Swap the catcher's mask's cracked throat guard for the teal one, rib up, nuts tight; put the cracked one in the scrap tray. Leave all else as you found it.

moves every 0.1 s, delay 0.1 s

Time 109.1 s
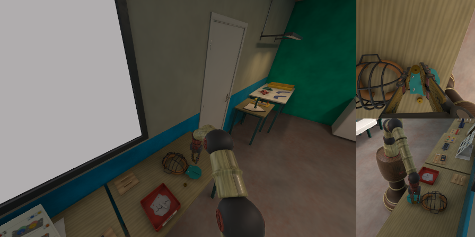C531 R538708422501600501588500453024e542580335

R483501478499477501500
R487500483499485501500
R490499486500491501500
R494498491500496500500
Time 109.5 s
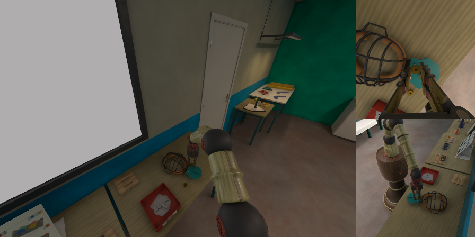C531 R531709413500600500598500481024e538576330

R498498496
hold
hold
hold
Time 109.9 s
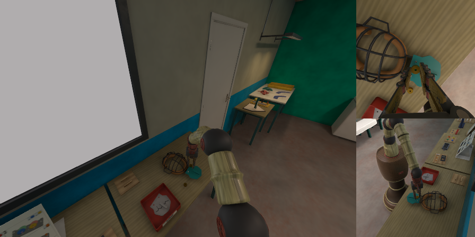C531 R530709412500600500599500484024e538575329

hold
hold
R502501507
R504505513
R504505511
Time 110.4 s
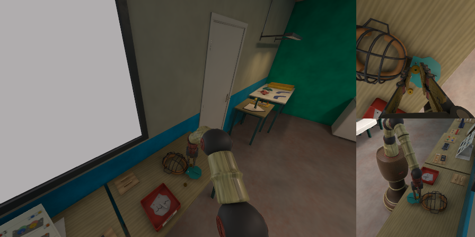C531 R530710414500600500599500484024e538575330

hold
R500497499
hold
hold
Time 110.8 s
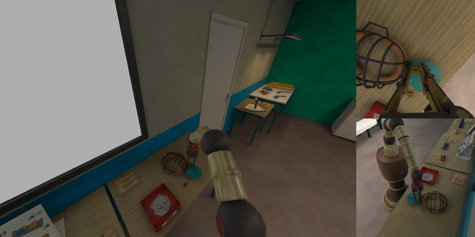C531 R531711416500600500599500483024e538578332

hold
hold
R501499500
hold
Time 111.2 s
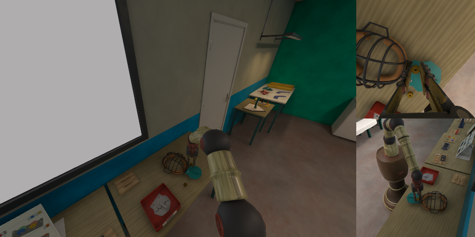C531 R531711416500600500599500483024e538578332

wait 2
R500499499
R500502499
R500504499
R500504498
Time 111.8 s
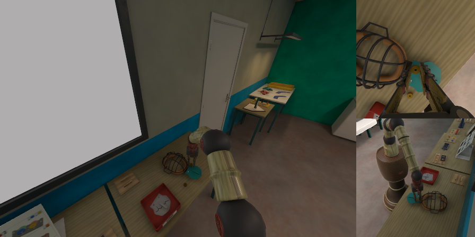C531 R531712416500600500599500483024e538578332

R500504499
R500498499
hold
R501498499
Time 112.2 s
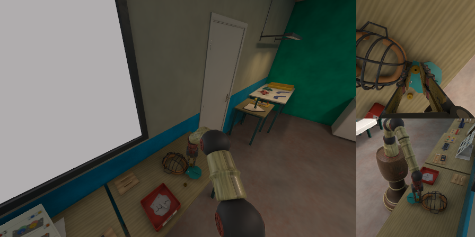C531 R531713417500600500599500483024e538579333

hold
hold
hold
R500499499
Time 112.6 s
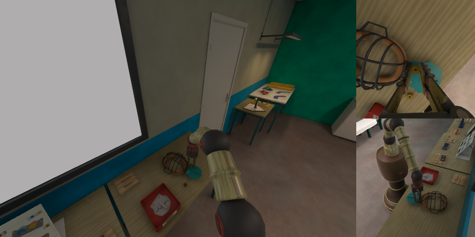C531 R531713416500600500599500483024e538579332

R500501499
R500503499
R500506499
R500498499
R500498499
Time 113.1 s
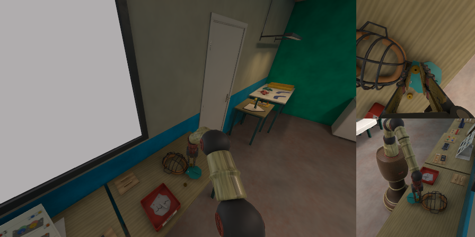C531 R531713417500600501599500484024e538579334

hold
hold
hold
hold
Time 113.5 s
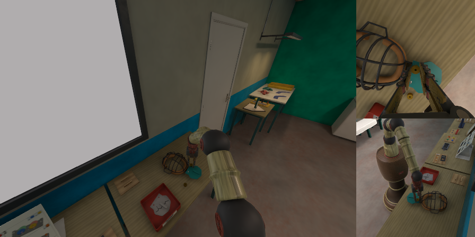C531 R531713416500600500599500483024e538579332

R500499500
R499499501
hold
R499499499
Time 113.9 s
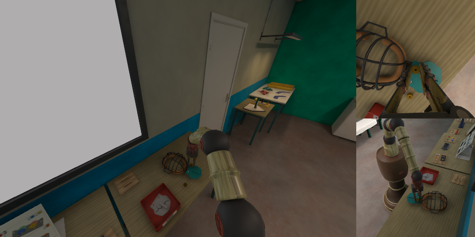C531 R531713417500600500599500483024e538579333

R499499498
R499499497
R500499497
R501499497
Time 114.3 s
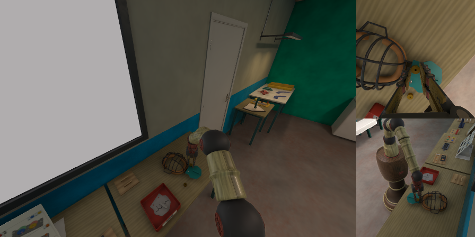C531 R530713416500600501599500484024e538579333

R502499497
hold
R502498499
R503498500
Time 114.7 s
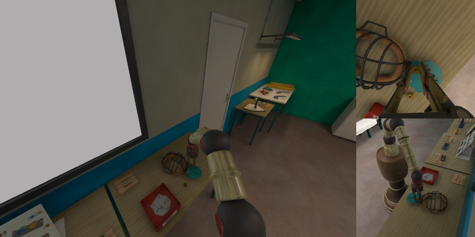C531 R531713416500600501599500483024e538578332

hold
R501499501
R500499501
R500499501
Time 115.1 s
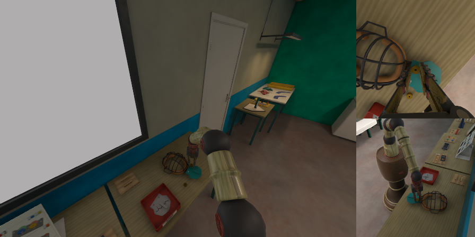C531 R531713416500600500599500483024e538579333

R499499501
R499499500
R499499498
R500499497
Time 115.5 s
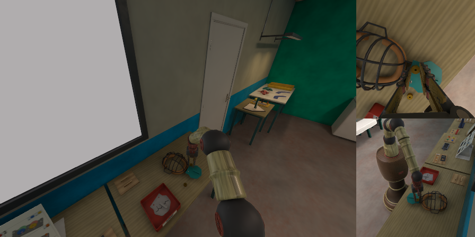C531 R531713417500600500599500483024e538579333

hold
hold
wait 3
R500497498
hold
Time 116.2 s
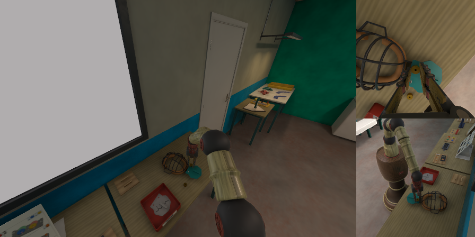C531 R531713416500600500599500483024e538579333

hold
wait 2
R501501499
R501503499
R500505498
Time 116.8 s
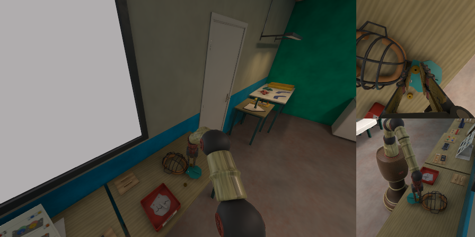C531 R531713416500600501599500483024e538579332

R500504499
R500504499
R500498499
hold
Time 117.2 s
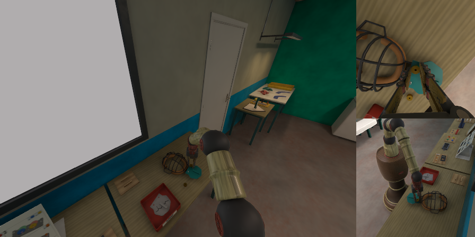C531 R531715416500600501599500483024e538580334

hold
hold
hold
hold
R501498499500522500500
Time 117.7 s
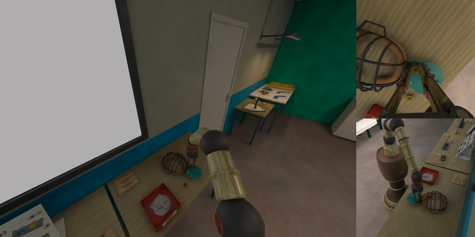C531 R531715416500600500599500483024e538580333

R501499499500545500500
R501499499500556500500
R501499499500556500500
R501499499500557500500
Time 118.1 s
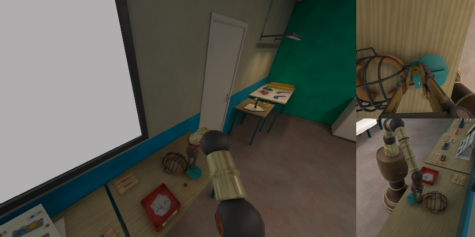C531 R531715416500600500571500430024e538580333

R501499499500557500500
R501499498500557500500
R501499498500557500500
R500499498499557500500
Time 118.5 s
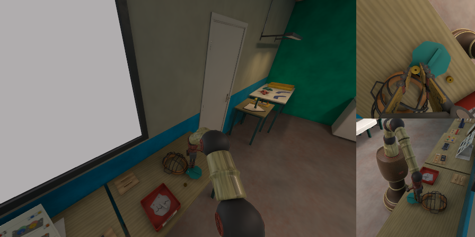C531 R531715416500600500498500400024e538580333

R500499499499556500500
R500499499500556500500
R500499499500557500500
R500499499500557500500
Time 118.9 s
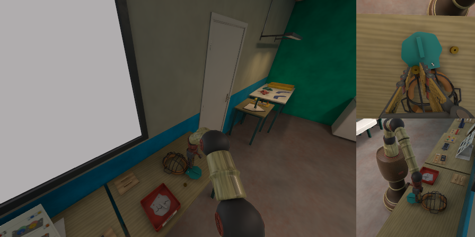C531 R531715416500600500426500433024e538580333

R500499499500557500500
R500499499500557500500
R500499499500557500500
R499499499500557500500
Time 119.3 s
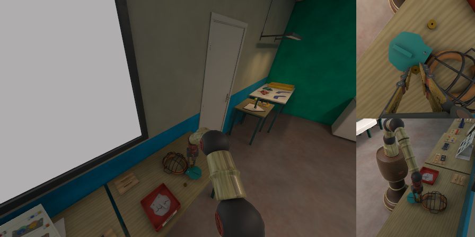C531 R531715416500600500400500509024e538580333

R499499499500557500500
R499499499500556500500
R500499499500556500500
R500499499500557500500
